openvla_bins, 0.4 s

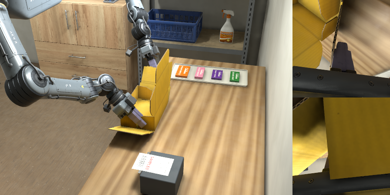R -14 97 1282, 70 69 17, 30 -50 81, 7. L 44 -110 1498, 33 93 -14, 26 5 96, 0. Base. Camera 784, -2 -85 -52

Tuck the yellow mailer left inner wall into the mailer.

128 128 128 128 128 128 1 114 140 87 164 135 100 109 128 128 128
